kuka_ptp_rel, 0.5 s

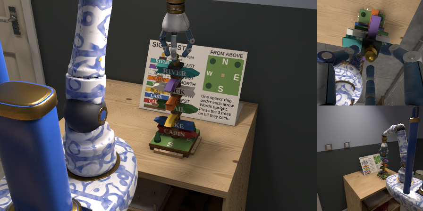R joints 1 14 -15 94 4 72 91, 480 -101 1123, 0 0 -100, -30 -95 0, 48, tips 0 -32 147, 27 16 146, -27 16 147. Torso joints 559. Base. Camera -704 -517 1666, 80 32 -51, 37 -93 -2

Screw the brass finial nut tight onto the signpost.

PTP_REL {A1 -1.64, A2 -11.51, A3 0.15, A4 6.35, A5 -3.20, A6 4.70, A7 2.39}
GRIP(60.3)
SET_thumb({thumb_x 0.0, thumb_y -6.0, thumb_z 0.0})
SET_index({index_x 4.9, index_y 3.6, index_z -0.1})
SET_middle({middle_x -5.8, middle_y 3.0, middle_z 0.0})
